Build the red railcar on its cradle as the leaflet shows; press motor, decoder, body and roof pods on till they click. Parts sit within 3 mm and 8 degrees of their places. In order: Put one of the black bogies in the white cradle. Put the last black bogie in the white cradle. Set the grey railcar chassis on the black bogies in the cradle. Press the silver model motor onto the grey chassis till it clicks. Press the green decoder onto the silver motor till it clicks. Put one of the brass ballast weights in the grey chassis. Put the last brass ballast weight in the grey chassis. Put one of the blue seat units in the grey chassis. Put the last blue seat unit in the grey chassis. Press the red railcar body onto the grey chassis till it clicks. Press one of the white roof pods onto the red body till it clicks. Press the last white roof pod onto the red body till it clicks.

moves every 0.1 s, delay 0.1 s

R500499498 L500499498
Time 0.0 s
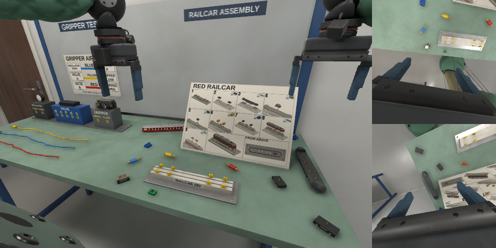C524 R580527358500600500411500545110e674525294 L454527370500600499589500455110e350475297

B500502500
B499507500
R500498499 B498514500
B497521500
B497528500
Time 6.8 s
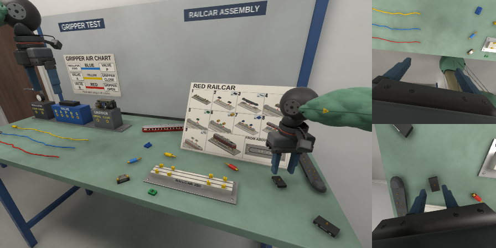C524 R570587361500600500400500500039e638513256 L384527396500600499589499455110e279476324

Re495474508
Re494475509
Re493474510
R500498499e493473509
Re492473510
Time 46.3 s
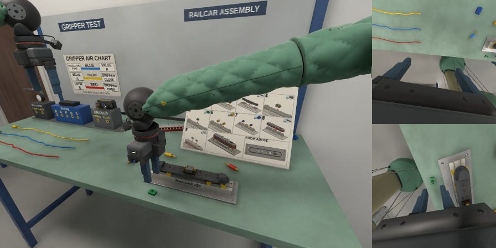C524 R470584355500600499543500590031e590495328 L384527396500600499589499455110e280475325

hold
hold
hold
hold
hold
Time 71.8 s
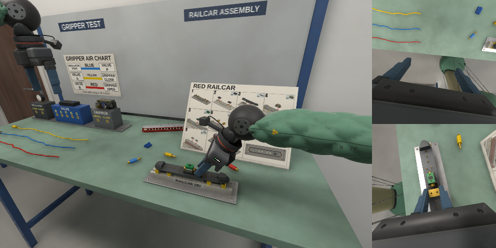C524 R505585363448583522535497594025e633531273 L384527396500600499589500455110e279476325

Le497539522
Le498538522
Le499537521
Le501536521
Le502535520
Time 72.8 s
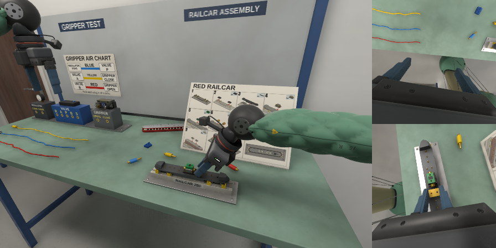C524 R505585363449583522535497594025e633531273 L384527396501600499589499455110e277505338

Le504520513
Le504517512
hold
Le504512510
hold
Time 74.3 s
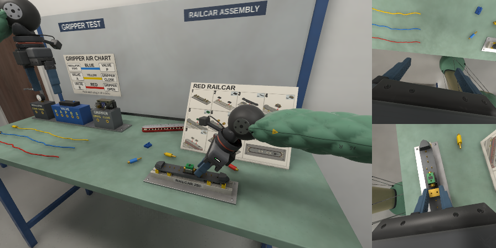C524 R505585363449583522535497594025e633531273 L384527396500600499589500455110e278517343

R500501499500500500511
hold
hold
hold
hold
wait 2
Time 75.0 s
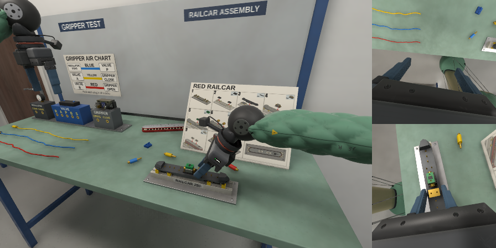C524 R505586363448583522535497594036e633531273 L384527396500600499589500455110e278517343

hold
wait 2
R501486498 L510505504504501498500
R504473499 L520511511507501496500
R517471501500502500500 L530518517511502494500
R533478502500504500505e507489478 L536521520513503492483e506506511
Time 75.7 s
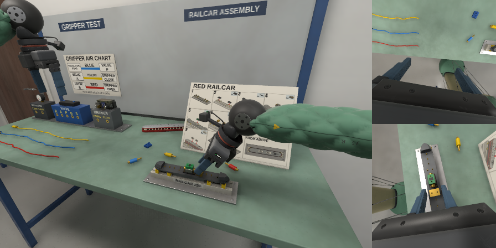C524 R506580363449583522535497594036e633529273 L388529399503600504589499454110e279517345

R546485503500505500500e509492468 L541523522515504491500e510510517
R554491503500506500503e509497464 L544524524516504491468e512513520
R556496504500506500500e508502466 L544525524515504491500e514516522
R555496505500506500500e506501468 L544523525514505490483e515515523
R554498505500506500500e505502471 L543523525512507491500e518516525
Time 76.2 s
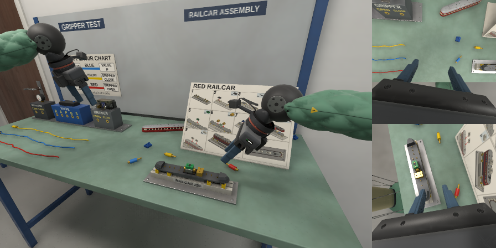C524 R529574366451583526543497590040e638525256 L408542412517594528586500448075e284522353

R555498504500506500500e504502472 L544522525510509492483e523519528
R554498503500506500500e503501476 L545519524508510494500e525521531
R556497504500507500500 L546519524507511495500
R555497504500507500500 L545517524505512496500
R555497504500506500506 L545518524503514497500
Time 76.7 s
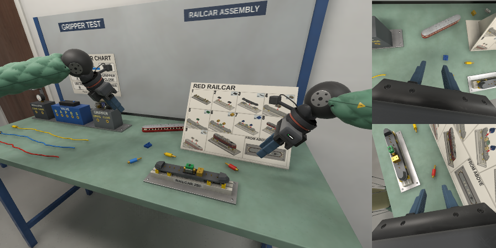C524 R558573370454583531553497585039e641525240 L430554426533586539576500435041e294531367

R555498506500506500500 L545517525502515498500
R554500509501505500500e500499496 L544516524501515498500
R553501514501505499497e500499502 L545516524501515499500
R551502518500504499500 L545516524501515499500
R547505525500502500500 L545517524501515499500
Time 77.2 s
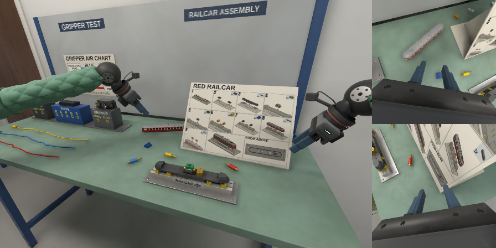C524 R586573376457583536561497579045e641525233 L453564440546583531557499418041e311543382

R542507532 L545517524501515498500
R535509537501502500500 L544516524501515498500e545519523
R531509541501503500500 L543515523501514499500e547517522
R527510545501506501500 L544514522501513499500e550518521
R524510547501508501500 L545514519501512499500e552517520
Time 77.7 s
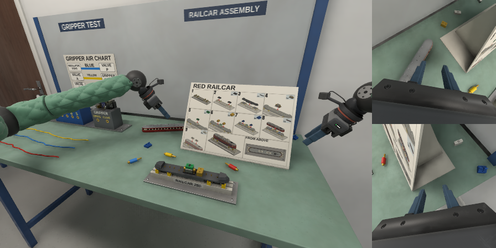C524 R607578394457582538564498577042e640528246 L476573454554582518533499405041e332553395

R522509548501511501500 L547513517501510499500e553515518
R521509550502512502500 L549512515501508499500e555514516
R519509548502513502500 L549511512501505499500e555513514
R516508544502513501500 L548511510501503499500e554511512
R512506536501511501500 L548509507501502499500
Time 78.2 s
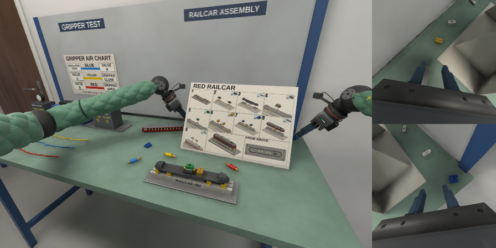C524 R619584420461580546576500564042e635532267 L501581464558581509516499401041e357559405

R508503526501508501500 L544506505
R504501514501505500500 L536504503
L527503502
L513501500
L503499499
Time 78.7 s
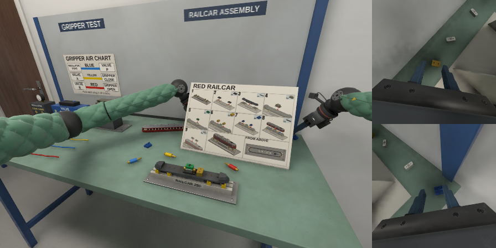C524 R623587432466579551584501555042e631533276 L522586468558581508514500401041e377562409

hold
hold
hold
hold
R498498499 L499497499
R497498500 L498496499
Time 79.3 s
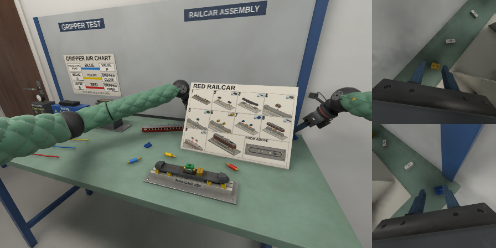C524 R623586432466579551584500554042e631533276 L523586468558581508514500401041e378562409

hold
hold
hold
L504506497
L508513494
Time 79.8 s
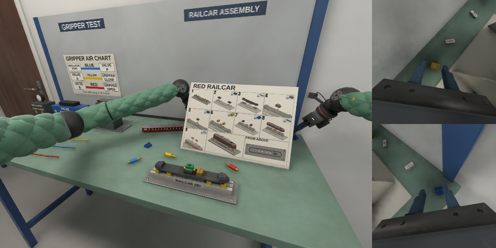C524 R622586432466579551584500554042e631533276 L523586468558581508514500401041e378562409

R499498499 L507519494500501500500
L503520497
L501517499
L500511499500500500500
L499505499
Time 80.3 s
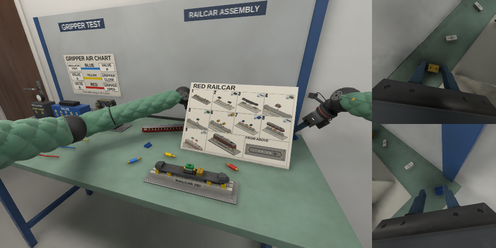C524 R622586432466579551584500554042e631533276 L526595467558581508513500401041e380567408

hold
hold
L499498499500500500476
hold
hold
hold
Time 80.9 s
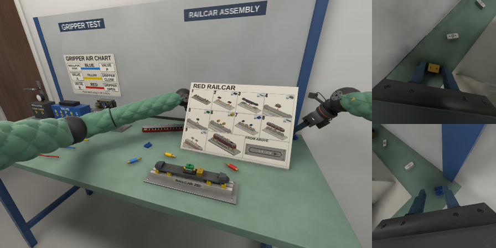C524 R622586432466579551584500554042e631533276 L526597467558581508513500401031e380567408

hold
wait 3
L497488500e506495502
L495478501e505490504
L492472503
L491474504
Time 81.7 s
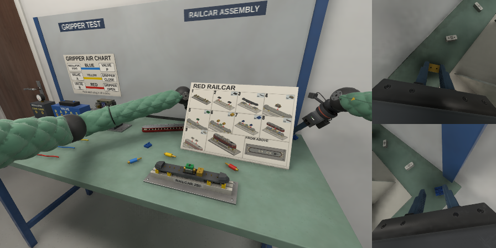C524 R622586432466579551584500554042e631533276 L526593467558581508513500401026e380565408

L493483503
hold
L499498500
hold
L497498499
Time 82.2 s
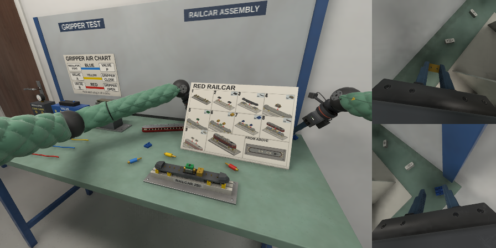C524 R622586432466579551584500554042e631533276 L523586468558581508513500401026e378562409

L487496496500503500500
L474494493500507500500
L460492488500511500500
L452491483500514500500
L449490476500514500500
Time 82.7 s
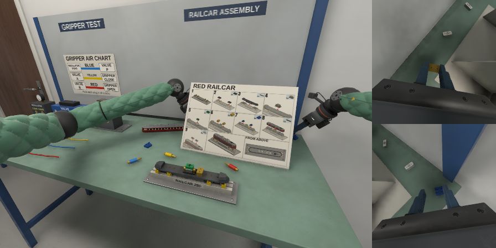C524 R622586432466579551584500555042e631533276 L514585465558581503505500400026e370562408

L451490471499512500500e460497490
L454492464499509500500e460496489
L460493460499507500500e464498488
L466494454500505500500e466499487
L472494450e469498487
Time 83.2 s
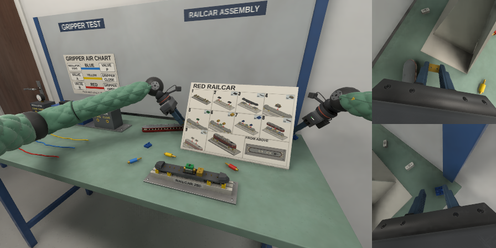C524 R622586432466579551584500554042e631533276 L491581449558581492486500401026e346560400

L479494446499502500500e476498489
L485494445499503500500e482499491
L491494443499504500500e490500494
L497492442500504500500e496501497
L503492441500504500500e502503500
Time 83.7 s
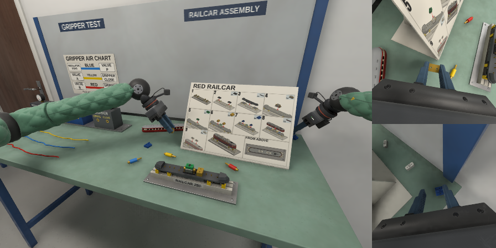C524 R622586432466579551584500554042e631533277 L482578421558581489481500402026e330557393

L507492441499505500500e510503504
L510492442499506500500
L511492442500506500500
L510493443500505500500
L510495443500505500500
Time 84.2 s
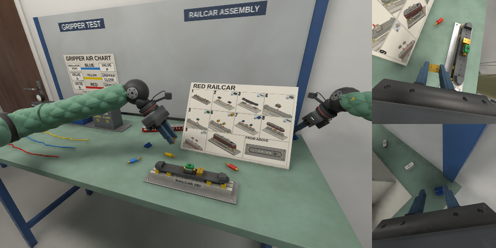C524 R622586432466579551584500554042e631533277 L486575392556581484473500404026e332558394

L509501447499505500500
R499498499 L508509454499504500500
L504517471
L501520488500501500500
L499514498
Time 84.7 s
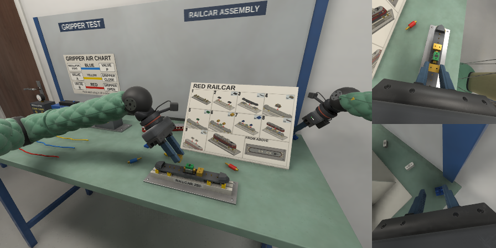C524 R622586432466579551584500555042e631533277 L492578368555581480466500406026e340563397

hold
hold
hold
L500502499
L501505499500499500500
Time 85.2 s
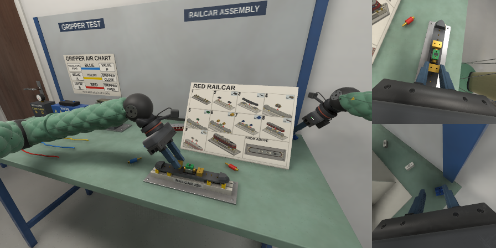C524 R622586432466579551584500554042e631533277 L492582368555581480466500406026e340565396

L501505499
L500503500
L499503500
L499503499
L499502499
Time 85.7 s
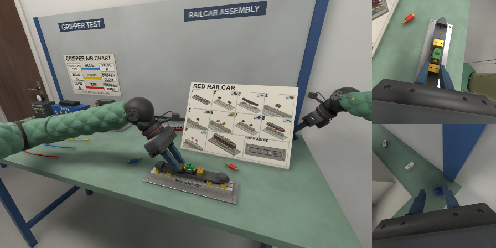C524 R622586432466579551584500554042e631533277 L492585368555581480467500406026e340566395

L500501499
hold
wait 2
L499500499500500500515
L499500499500500500511
hold
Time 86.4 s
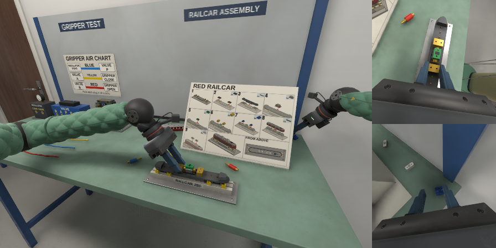C524 R622586432466579551584500554042e631533277 L492585368555581480467500406026e340567395

hold
L500491500
L500479499
L494471507501501503500
L485470521503502507500e500476508
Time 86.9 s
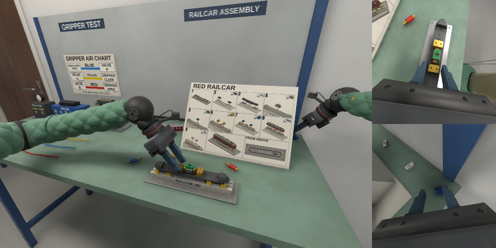C524 R622586432466579551584500554042e631533277 L492582368555581480467500406037e341566396

L476477535505504510505e494471506
L470485545506505512500
L467494550506505513503
L467497550506505513500
L467500550506505513500
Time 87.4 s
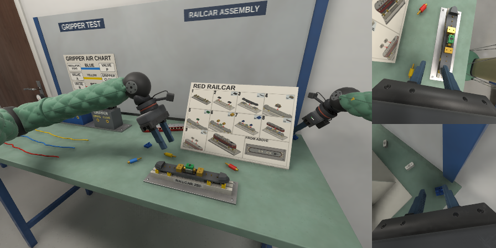C524 R622586432466579551584500554042e631533277 L480573386538591484460500408041e336552397

L467501550507505513500
L467505551507505513500
L466508552508505513500
L469514548508505513500e500494501
L472522543508505512506
